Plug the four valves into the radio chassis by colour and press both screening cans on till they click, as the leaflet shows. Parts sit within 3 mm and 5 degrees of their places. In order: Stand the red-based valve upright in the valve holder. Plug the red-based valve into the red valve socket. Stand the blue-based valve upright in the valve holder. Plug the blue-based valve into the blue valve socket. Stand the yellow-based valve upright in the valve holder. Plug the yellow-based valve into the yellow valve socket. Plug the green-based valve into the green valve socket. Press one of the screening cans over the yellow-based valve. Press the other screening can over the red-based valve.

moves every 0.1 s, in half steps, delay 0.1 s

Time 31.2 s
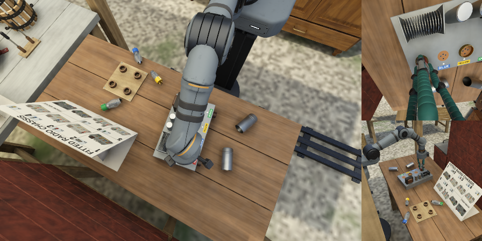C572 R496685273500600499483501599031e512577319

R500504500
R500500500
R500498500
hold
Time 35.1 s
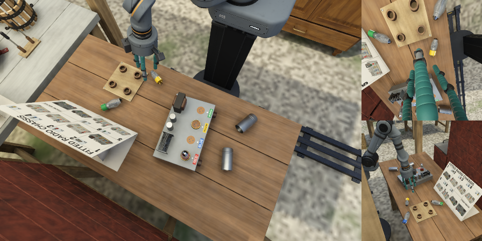C572 R453667367485599495506506600070e482539383

R454518596503508500500
R455520592503508500500
R453528590500506500500
R453536587496506502500
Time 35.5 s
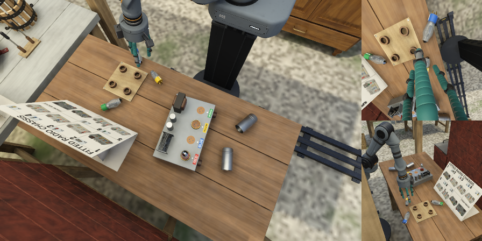C572 R445671386486599498512504599070e474541392

R456542577493506502500
R463546562493504502500
R470546542493504502500
R478540526494502501500
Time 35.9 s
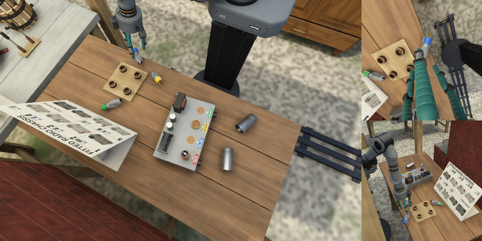C572 R436681403485599494515509599070e461550407

R486528512
R494514501
R500506497
hold
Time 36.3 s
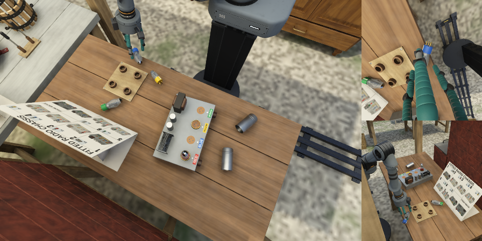C572 R433688406485598491516511598070e455557411

R497500500
hold
hold
hold
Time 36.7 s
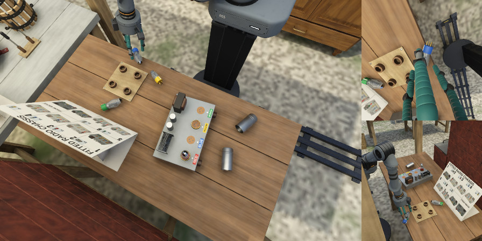C572 R433688406485598491516511598070e455557411

R500506500
R500514500499502502500e506516495
R500526500e504526495
R501534498500502503500e498534496
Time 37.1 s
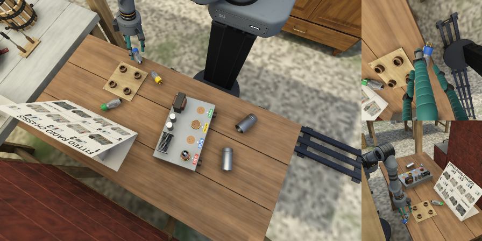C572 R433691406484598491516512598070e456560410

R494536501
R493532500
R496524499
R497514498502500501470
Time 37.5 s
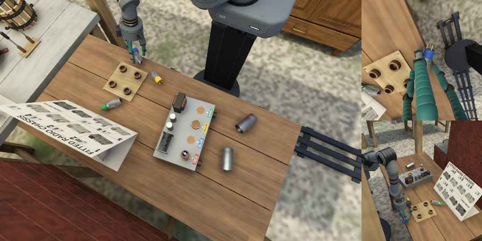C572 R432698406483598491517512598070e454566410

R498506499
R498504499
hold
hold
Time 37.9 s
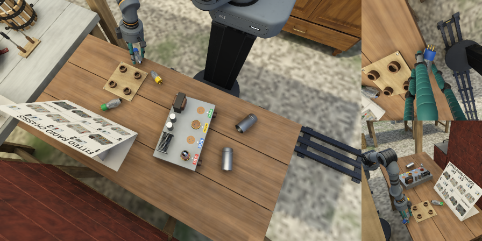C572 R432699406483598492517511598054e454568409

hold
hold
hold
hold
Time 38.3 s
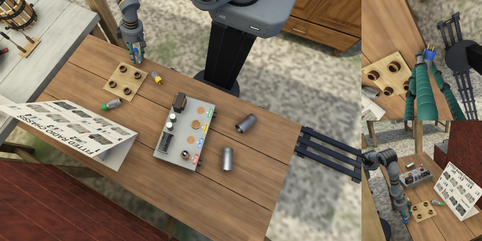C572 R432699406483598492517511598052e454568409

R500494500
R500486500497500500500
R501474498494502501500
R500462497489502504500
